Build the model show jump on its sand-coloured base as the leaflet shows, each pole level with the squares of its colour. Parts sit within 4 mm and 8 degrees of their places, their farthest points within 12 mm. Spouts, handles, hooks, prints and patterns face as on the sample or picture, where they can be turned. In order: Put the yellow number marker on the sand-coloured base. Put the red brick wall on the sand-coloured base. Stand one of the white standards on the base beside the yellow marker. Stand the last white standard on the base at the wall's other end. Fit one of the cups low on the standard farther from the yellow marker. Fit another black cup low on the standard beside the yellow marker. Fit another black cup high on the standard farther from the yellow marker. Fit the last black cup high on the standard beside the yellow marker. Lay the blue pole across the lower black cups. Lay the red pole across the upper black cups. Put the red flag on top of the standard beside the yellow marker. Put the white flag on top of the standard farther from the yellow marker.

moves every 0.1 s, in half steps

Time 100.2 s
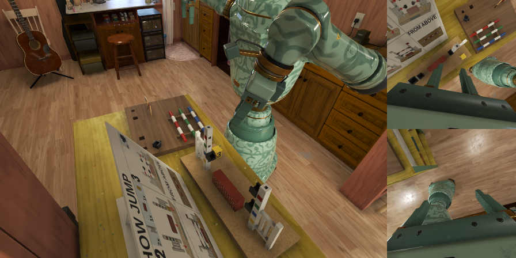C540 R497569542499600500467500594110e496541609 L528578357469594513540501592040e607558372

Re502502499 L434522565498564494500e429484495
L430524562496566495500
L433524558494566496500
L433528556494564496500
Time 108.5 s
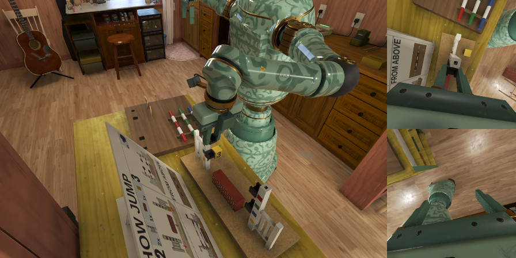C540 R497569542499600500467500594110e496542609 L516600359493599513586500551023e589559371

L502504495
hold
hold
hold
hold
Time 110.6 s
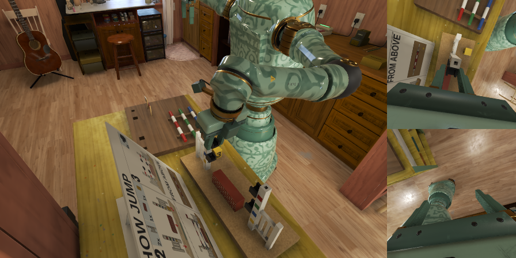C540 R497569542499600500467500594110e496542609 L518601356489597520586499551038e591560371

hold
hold
L503482497498500501522
L506468493
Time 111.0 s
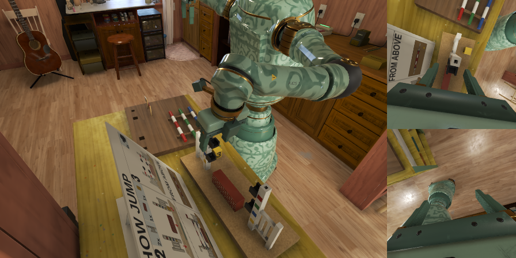C540 R497569542499600500467500594110e496542609 L518600356489597520586500551060e591560371

L507462491500494500500
L506464493502484499500
L502472499503466501500
L501478502506450504500
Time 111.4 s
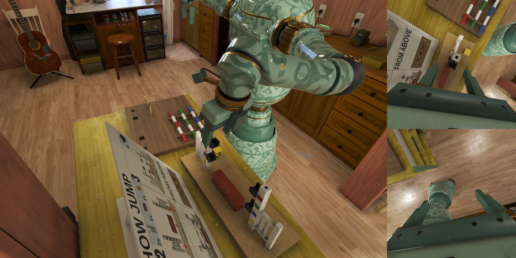C540 R497569542499600500467500594110e496542609 L519593355485597518576499565060e592558371

L503486507507440506500
L503490512506432508500
L504494514506428508500
L504492514506428508500
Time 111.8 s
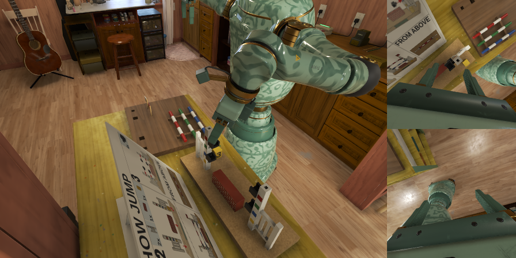C540 R497569542499600500467500594110e496542609 L519591357472595512536499593060e600559371

L503492512504428509500
L503494512502428510500
L505494511502428510500
L506494510502430510500
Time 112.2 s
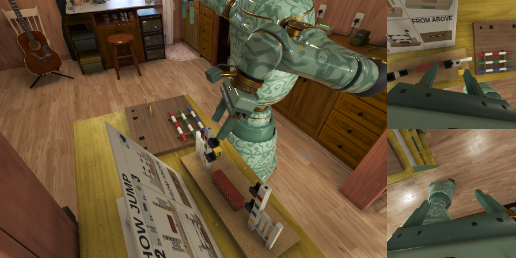C540 R497569542499600500467500594110e496542609 L520590359464593497490499600060e608560372

L505496511501436508500
L505500511499446507500
L501508508500462504500
L499514503499480503500
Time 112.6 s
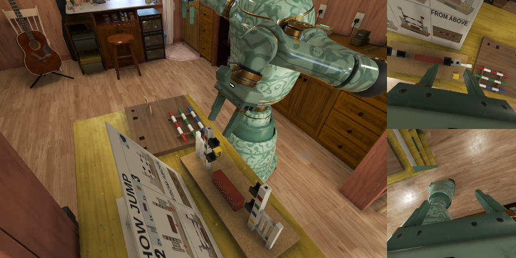C540 R497569542499600500467500594110e496542609 L520590361463591482452498588060e611560372

L497510499500492500500
L500504500500498500500
L500500500
hold
hold
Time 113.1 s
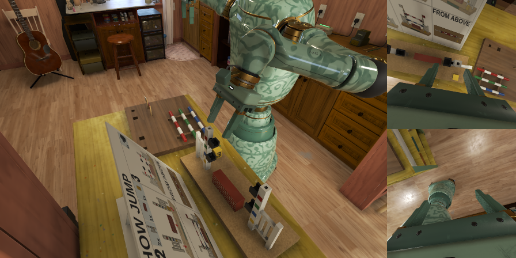C540 R497569542499600500467500594110e496542609 L520591361463591481450498587060e610560372

hold
hold
L491514495
L485532489501502502500
L480540489
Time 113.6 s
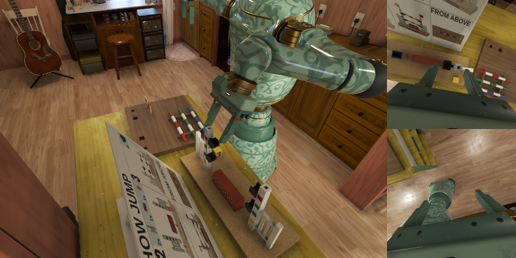C540 R497569542499600500467500594110e496542609 L518596359463591481451497587060e610561372

L483538490
L487530495
L492522497
L497510497
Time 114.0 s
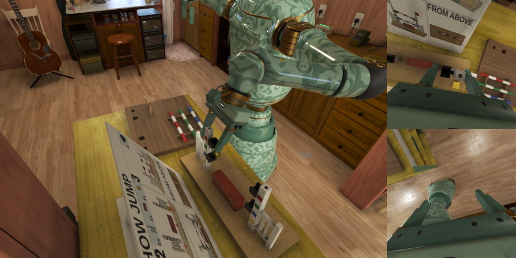C540 R497569542499600500467500594110e496542609 L515602358462591482451497587060e608562372

hold
hold
L501500502500500500485
hold
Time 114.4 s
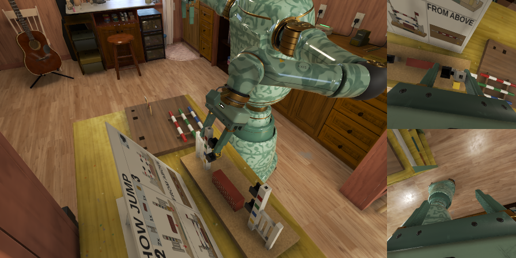C540 R497569542499600500467500594110e496542609 L515602358462591482451497587046e608562372

hold
hold
L502498499500500500496
L501498502
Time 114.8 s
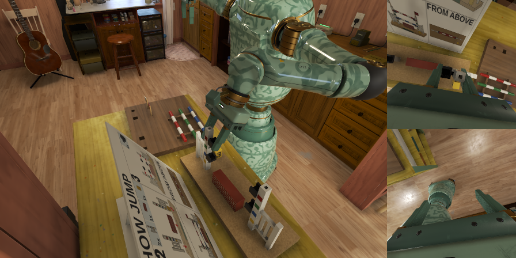C540 R497569542499600500467500594110e496542609 L515602358462591482451497587042e608562372

L499498503500500500495
L498498505
L498498505500500500463
L499498507497498499500
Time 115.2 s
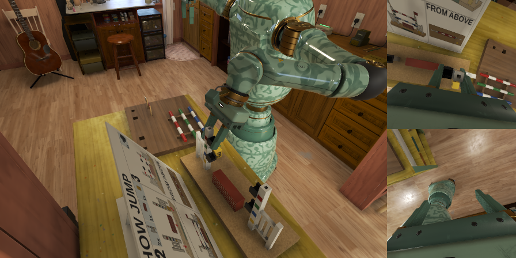C540 R497569542499600500467500594110e496542609 L514602359462591481451498587036e607562372

L499498509496498500500
L499500507
L500500504
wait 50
L500504500500500500500
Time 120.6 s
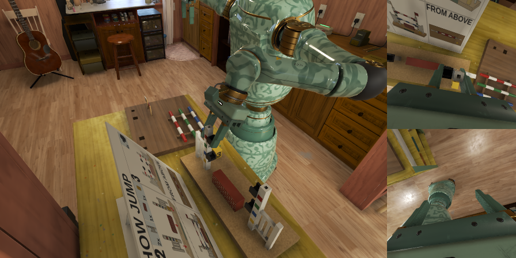C540 R497569542499600500467500594110e496542609 L514602360463590478450500587036e607562372

L500506500
L499508498
L499510498
L497514499
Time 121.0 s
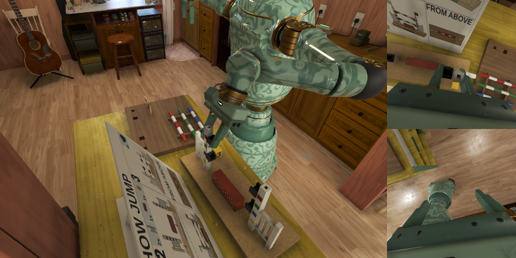C540 R497569542499600500467500594110e496542609 L514602360463590478450500587036e607562372

L497516499
hold
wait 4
L499502498
hold
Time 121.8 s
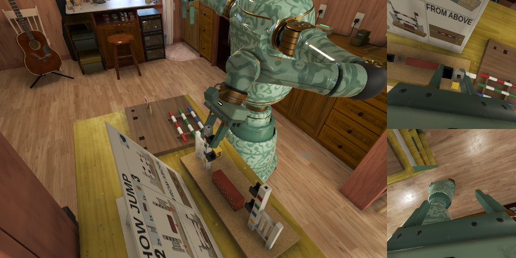C540 R497569542499600500467500594110e496542609 L514602359463590478450500587036e607562371

hold
hold
hold
L500500500
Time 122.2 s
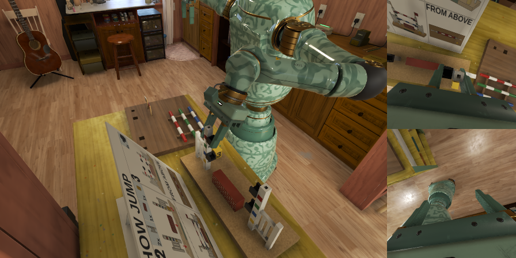C540 R497569542499600500467500594110e496542609 L514602360463590478450500587036e607562371

hold
L500500500500500500500
hold
L500500500500500500524
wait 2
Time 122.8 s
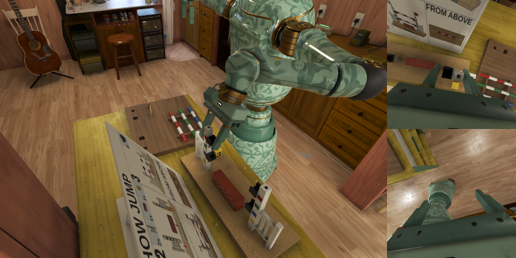C540 R497569542499600500467500594110e496542609 L514602360463591478450500587060e606562371

hold
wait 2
L508490503
L514480507
L519460514500504500500
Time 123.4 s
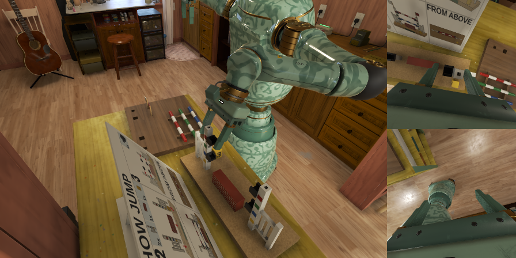C540 R497569542499600500467500594110e496542609 L515600360463591478450501587060e608561372

L521444524502510499500
L512440540502524495500
L499450559503536492469
L486476575504548488500
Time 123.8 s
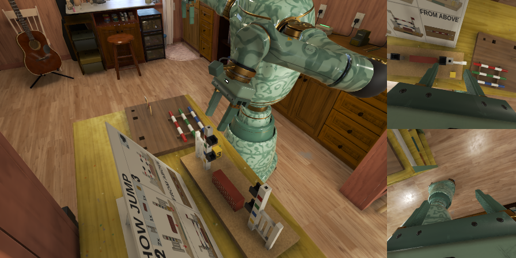C540 R497569542499600500467500594110e496542609 L518589368463592485464500593058e607560372

L483502583505556485500
L484524580502560484500
L486536575500562485500
L489542572499562483500
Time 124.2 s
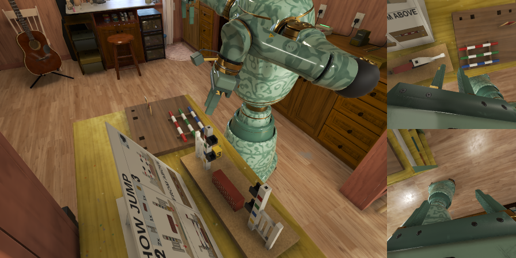C540 R497569542499600500467500594110e496542609 L514592385471596501506501600029e599560371

L489544567498564484500
L489544563496564484500
L489546563494562485500
L489546563492562486500e440508506
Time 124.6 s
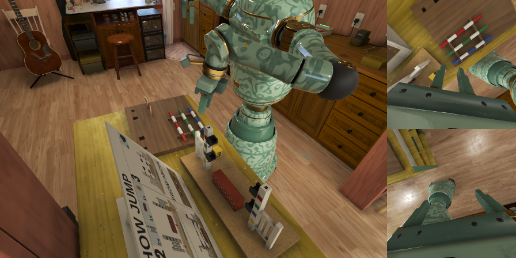C540 R497569542499600500467500594110e496542609 L512602398484598508550501587029e588562371

L488546566490562487500e437506509
L485542567489560489500
L484542572490556491500
L486540571491548493500
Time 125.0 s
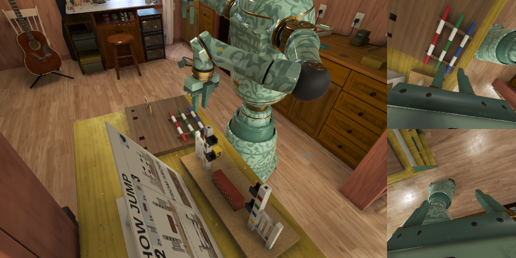C540 R497569542499600500467500594110e496542609 L509612413496600505582500557029e574564374

L486536564491540495500
L489532546495524498500
L494530526497512499500
L499518509
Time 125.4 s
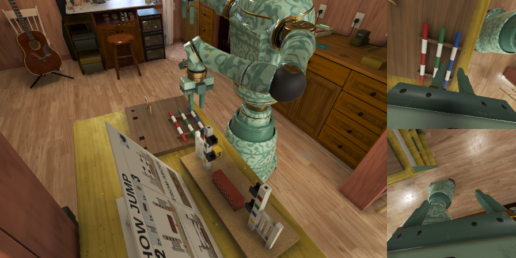C540 R496569542499600500467500594110e496542609 L507618423499600501592500540029e564567377

hold
hold
hold
hold
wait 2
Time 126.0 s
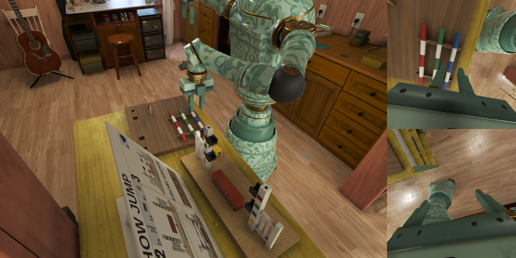C540 R497569542499600500467500594110e496542609 L507620423499600501592500539029e564568377

L499516503
L495534504
L497546503
L498546501
